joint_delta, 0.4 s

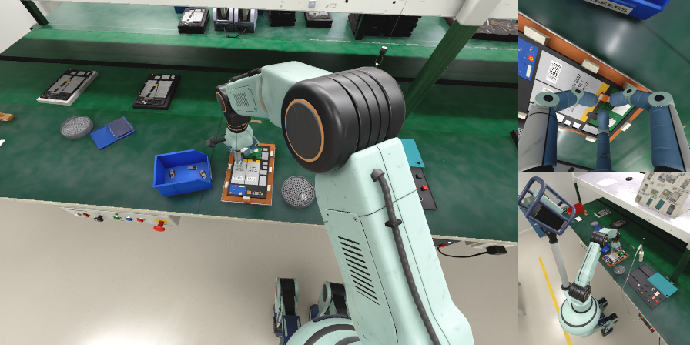R joints -32 40 77 -7 53 35, 485 316 35, 1 1 -100, 100 1 1, 21, tips 0 -18 132, 16 9 132, -16 9 132. Torso joints 160. Base. Head 5 58. Camera 50 216 636, 53 5 -85, 9 -100 0

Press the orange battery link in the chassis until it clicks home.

R500496499500505500501i500500500m500501500 B500500500
